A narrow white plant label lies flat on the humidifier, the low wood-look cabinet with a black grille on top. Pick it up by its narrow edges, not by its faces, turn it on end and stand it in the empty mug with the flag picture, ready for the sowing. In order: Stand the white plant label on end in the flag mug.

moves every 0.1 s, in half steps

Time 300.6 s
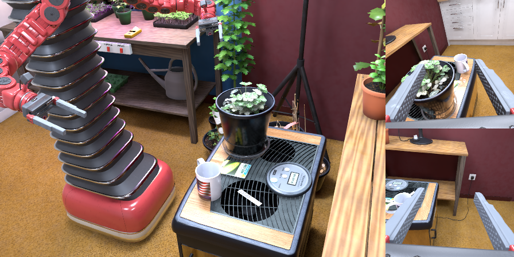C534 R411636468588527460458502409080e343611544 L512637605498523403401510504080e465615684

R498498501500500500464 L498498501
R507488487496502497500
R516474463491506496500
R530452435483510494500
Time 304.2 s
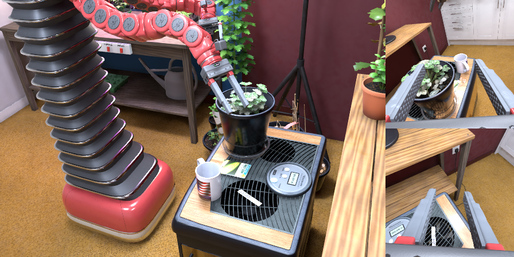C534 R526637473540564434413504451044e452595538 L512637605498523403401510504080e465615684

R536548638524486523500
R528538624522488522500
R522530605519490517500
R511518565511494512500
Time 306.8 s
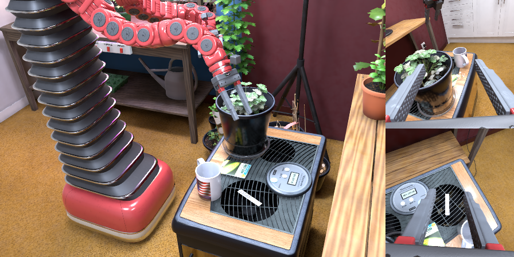C534 R531659495536576446417500444044e460607549 L512652605498523403401510504080e465628683

R498546501e503546501 L497546499e503548501
R497548499e503548501 L498548501e502552499
R497548499e503550501 L498548501e502552499
R498550501e503550501 L498552501e503552498
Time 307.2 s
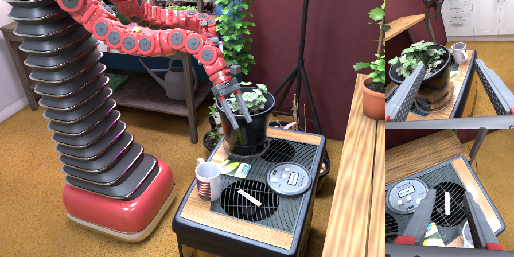C534 R531667495536576446417500444044e459615549 L512660605498523403401510504080e465637683

R498546501e503548501 L497548499e502548499
R498546501e503546501 L497546499e503548498
R499542498e504544500 L497542499e503546501
R499548498e504548500 L497546499e502550499
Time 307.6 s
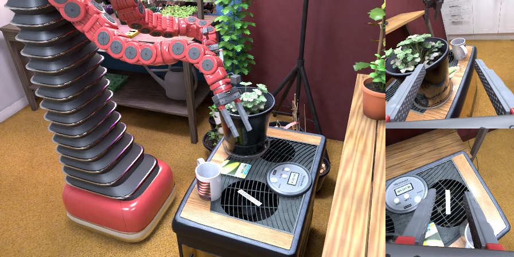C534 R531675495536576446417500444044e460623549 L512668605498523403401510504080e465644683

R497546499e503546501 L497546499e502550499
R497546499e502548499 L500546500e503550498
R497546499e503546501 L500546500e504548500
R498546501e503548501 L498548501e503550501
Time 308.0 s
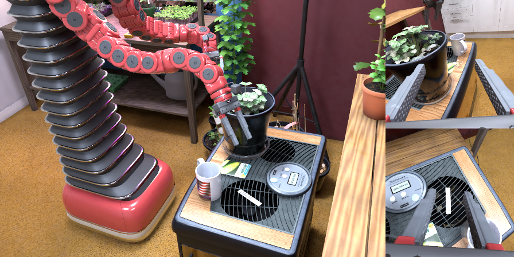C534 R531683495536576446417500444044e460631549 L512676605498523403401510504080e465653683

R498552501e503550501 L497552499e502554499
R498550501e503552501 L497550499e502554499
R498552501e503552501 L497550499e502554499
R499548498e503550501 L498548501e503552501
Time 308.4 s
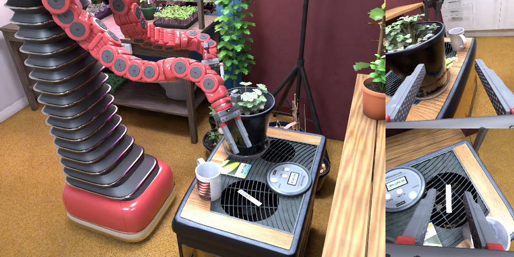C534 R531691495536576446417500444044e460640549 L512683605498523403401510504080e465661683

R500552500e503552501 L498552501e502554499
R500548500e503550501 L500550500e503552498
R498548501e502550499 L499548498e503550498
R497544499e502546499 L499546498e502548499
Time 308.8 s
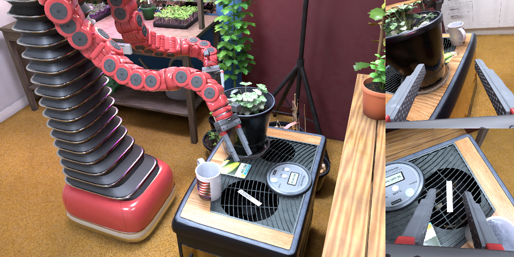C534 R531700495536576446417500444044e460648549 L512693605498523403401510504080e465670683

R497546499e502546499 L497546499e502548499
R497544499e502544499 L498544501e503546501
R497544499e502544499 L498544501e503546501
R497544499e502544499 L498544501e503548501
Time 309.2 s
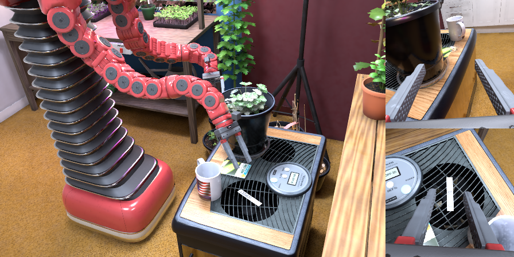C534 R531708495536576446417500444044e460656549 L512701605498523403401510504080e465677683

R497544499e502546499 L497542499e503548501
R498536501e502544499 L497536499e502546503
R500526500e502536499 L497526499e502538503
R500514500 L500516500
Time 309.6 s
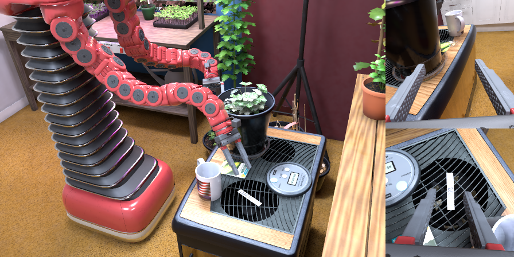C534 R531714495536576446417500444044e459664548 L512707605498523403401510504080e465685684

L500506500
hold
hold
hold
R498504501
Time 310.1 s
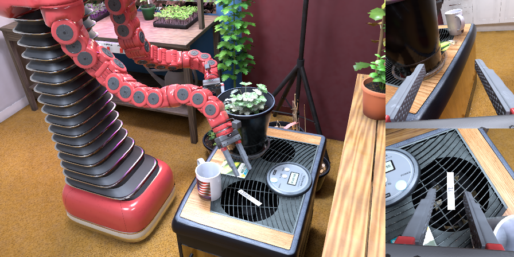C534 R531715495536576446417500444044e460665548 L512708605498523403401510504080e465686684

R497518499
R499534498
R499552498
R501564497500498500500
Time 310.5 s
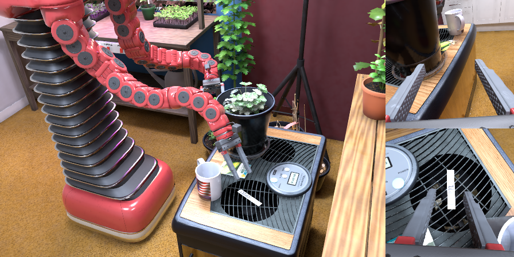C534 R532720495536576446417500444044e460666549 L512708605498523403401510504080e465686684

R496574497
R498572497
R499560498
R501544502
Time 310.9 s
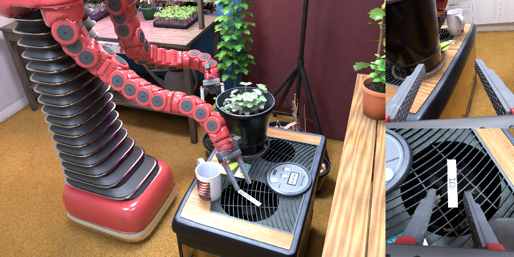C534 R531732494536577447417500444044e463668551 L512708605498523403401510504080e465686684

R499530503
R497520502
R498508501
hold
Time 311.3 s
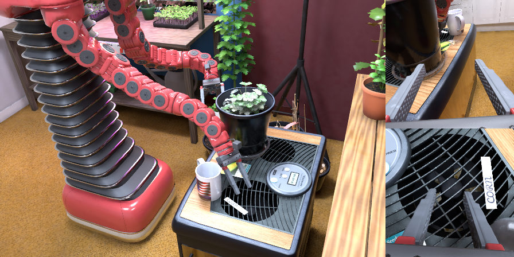C534 R532736494536576446417500444044e464668552 L512708605498523403401510504080e465686684

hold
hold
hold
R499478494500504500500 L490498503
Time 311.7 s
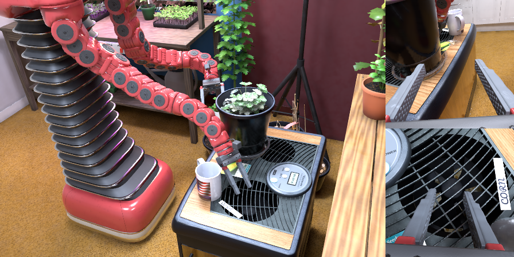C534 R532736494536576446417500444044e464668552 L512708605498523403401510504080e465686684

R499448487500506500500 L483498507
R500410472500510500500 L472498511
R502386462500510500536 L465496515
R502378451500510500500 L459496516
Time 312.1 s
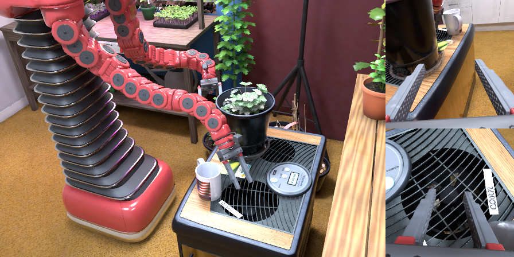C534 R532728492535576445415500447044e464665550 L509708607499523403401510504080e462686686

R504378442501510502500e531418473 L460498518
R507376439500510500500e540406477 L458500519
R508376441502512499500 L461498520
R504378438500512500500 L465498515
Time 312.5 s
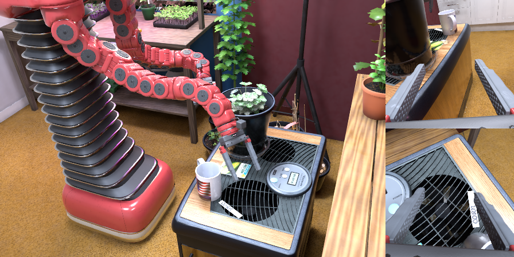C534 R533705482531576443412500452080e469652546 L502708610499523403401510504080e455686689

R504380438500512500500 L470498512
R505396444500512500500 L479498507
R505414456500514500500
R499444470
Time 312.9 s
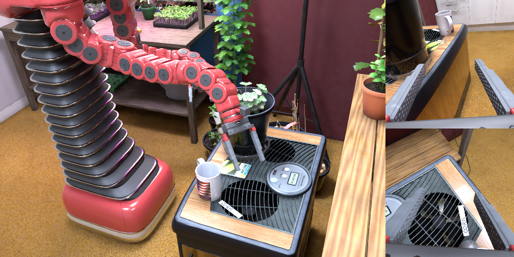C534 R534690473528577442409500457080e475635542 L498708611499523403401510504080e451686691

hold
hold
hold
R497498499
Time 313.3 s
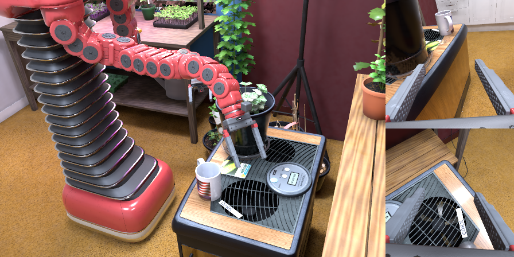C534 R534685470525577441408500461080e477631541 L498708612498523403401510504080e451686691

hold
hold
hold
L498496501
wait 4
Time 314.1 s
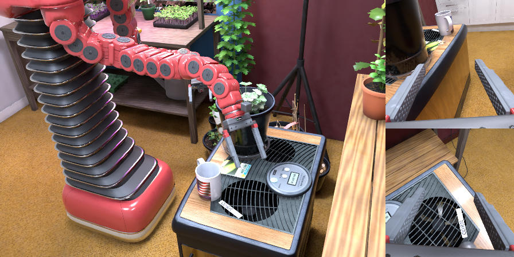C534 R534685470525577441408500461080e477631541 L498708612498523403401510504080e451686691

R497504499e503500498 L497506499e501508497
R497516499e503514498 L497518499e501522497
R497532499e503530498 L498534501e502538499
R498548501e503548498 L500548500e502550499
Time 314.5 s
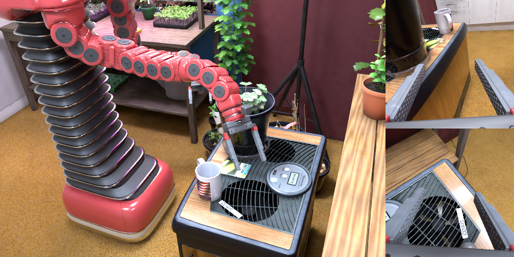C534 R534688470525577441408500461080e477633541 L498712612498523403401510504080e451688691

R498562501e502556499 L500560500e503558496
R498560501e502556499 L497560499e503558496
R497556499e502554499 L497556499e502556499
R497554499e502556499 L497556499e502556499
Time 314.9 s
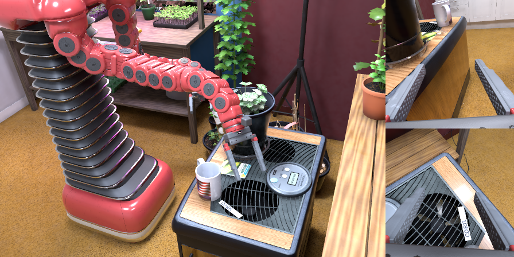C534 R534697470525577441408500461080e477642541 L498721612498523403401510504080e451698691

R498554501e502556499 L498554501e502556499
R498552501e502554499 L498552501e502554499
R498550501e502552499 L500550500e502552499
R497548499e502550499 L500548500e502552499
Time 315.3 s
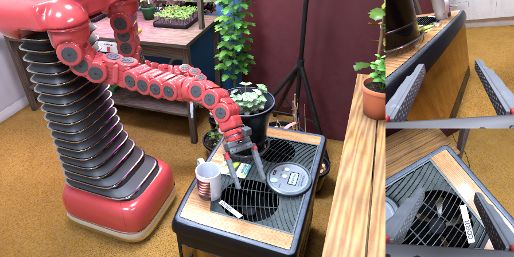C534 R534707470525577441408500461080e477651541 L498731612498523403401510504080e451707691

R497550499e502552499 L499550498e502554499
R497552499e502554499 L497554499e502556499
R498552501e502554499 L497554499e500556500
R498550501e502554499 L498550501e500556500
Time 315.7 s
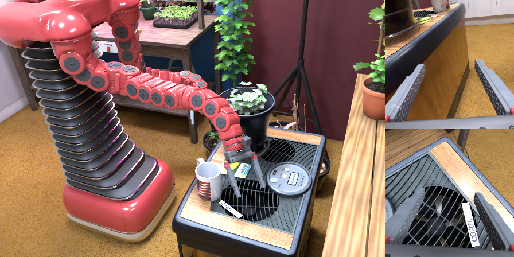C534 R534716470525577441408500461080e477660541 L498740612498523403401510504080e451716691

R498542501e502550499 L500542500e501552502
R497530499e502538499 L500530500e502540503
hold
hold
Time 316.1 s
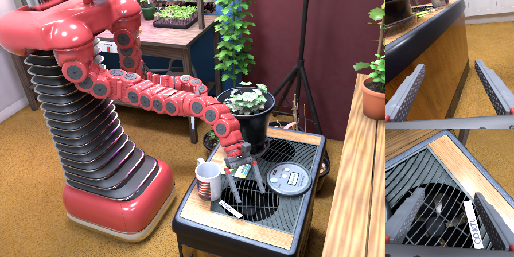C534 R534721470525577441408500461080e477667541 L498745612498523403401510504080e451723691

R498500501 L498500501
hold
hold
hold
R497516499
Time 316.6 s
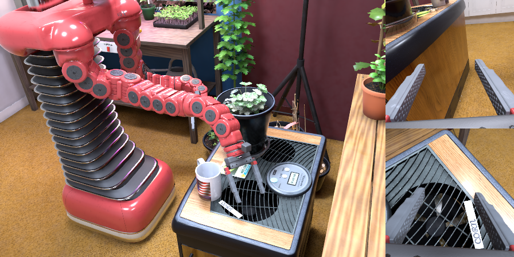C534 R534722470525577441408500461080e477667541 L498745612498523403401510504080e451723691

R497534499
R497554499
R497562499
R498558501500500500500
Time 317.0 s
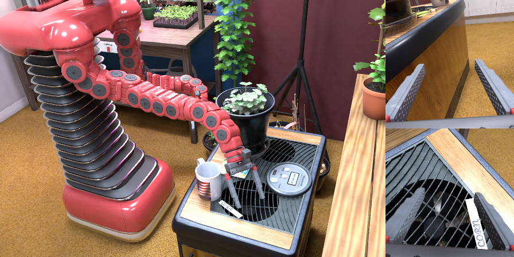C534 R534729470525577441408500461080e477671540 L498745612498523403401510504080e451723691

R498548501
R496532500
R497520502
R498508501
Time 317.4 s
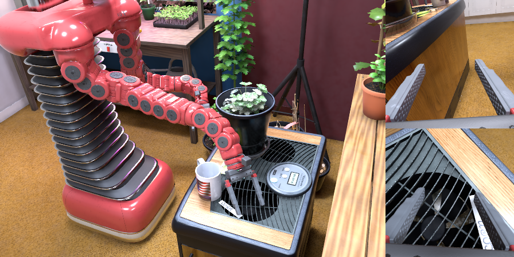C534 R534736470525577441408500461080e477674540 L498745612498523403401510504080e451723691

hold
hold
hold
R491502484
R482502469
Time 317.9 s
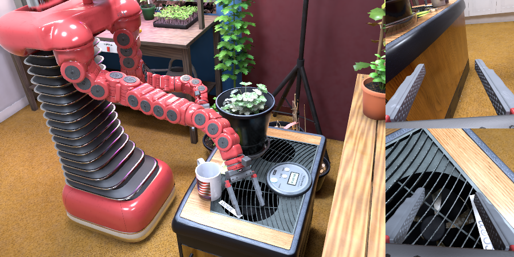C534 R534736470525576441408500461080e477674540 L498745612498523403401510504080e451723691

R473502448
R468502435
R468502435
R470502443
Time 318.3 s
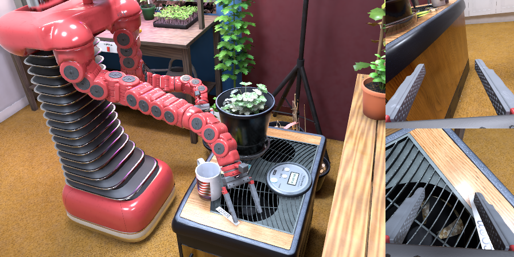C534 R531736463525576440408500461080e476672533 L498745612498523403401510504080e451723691

R480500465
R489494481
R493480492
R496466497
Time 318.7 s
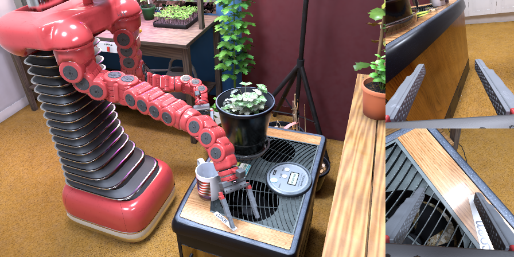C534 R528736457525577441408500461080e475669529 L498745612498523403401510504080e451723691

R498466501
hold
hold
hold
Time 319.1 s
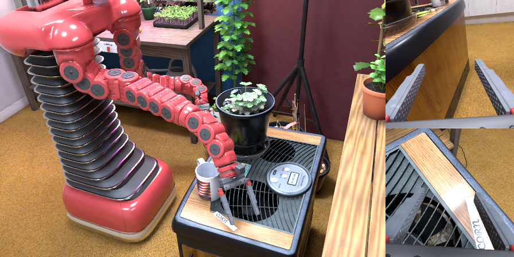C534 R528731457525577441408500461080e475665530 L498745612498523403401510504080e451723691

hold
hold
hold
R499496503
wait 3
R498498501
hold
R500494496
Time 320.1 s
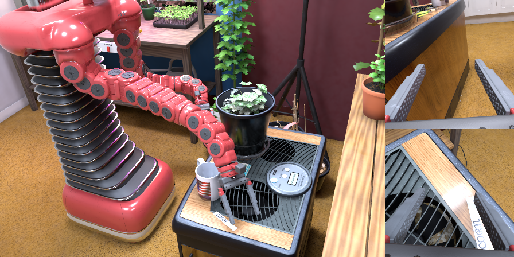C534 R528731457525577441408500461080e475665530 L498745612498523403401510504080e451723691

R502480478493502495500 L500492500
R506460453485504490500 L498484501
R512436427476504486500 L498474501
R517414408470504480500 L498468501
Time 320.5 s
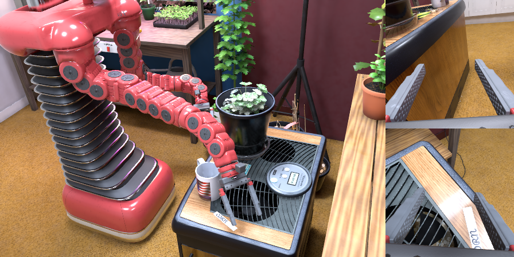C534 R529727451527572436407501463080e474668528 L498743612498523403401510504080e451722692

R526396403466500476500 L500462500
R528388406465496474500 L500462500
R533382412464492472500 L499462498
R537374419465486471500 L497462499
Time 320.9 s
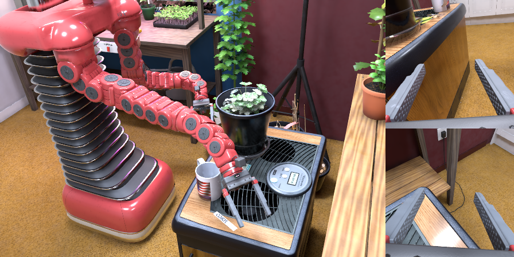C534 R534710435536554424408506461080e472667521 L498738612499523403401510504080e452719693

R541372434466480473500 L498466501
R546370447468474472500 L498472501
R547376465470468475500e481452458
R546386479474464478500e480442456 L497490499
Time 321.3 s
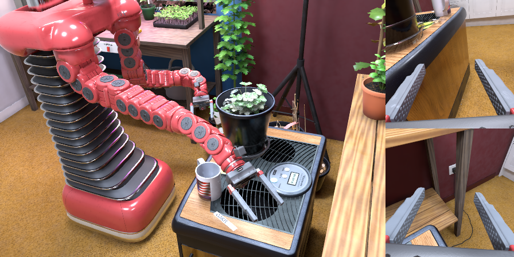C534 R541689425551534421415511449080e469661513 L498733612499523403401510504080e452717694

R543404499478458485500
R538422515482454489500
R528452533489450497500
R515472542493450504500
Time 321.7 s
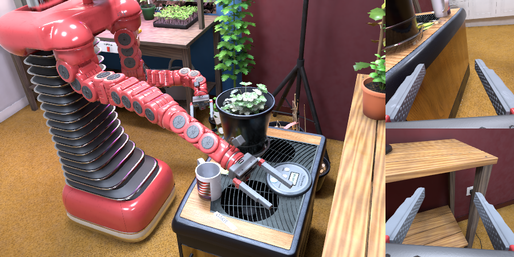C534 R547677425568522430427510432080e464650506 L498733612498523403401510504080e452717694

R495504549501452513500
R478532554506456522500
R458564556510460531500
R445576554512464534500
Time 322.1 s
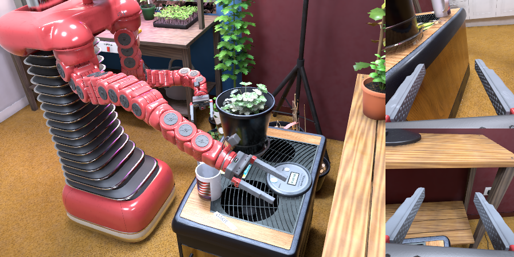C534 R547678433582529451448504415080e456641499 L498733612499523403401510504080e452717694

R431590548516472537500e452478472 L498498501
R423588539516478537500e447490475
R411592534517482539500e445500476 L498498501
R400600531516486541500e444510481
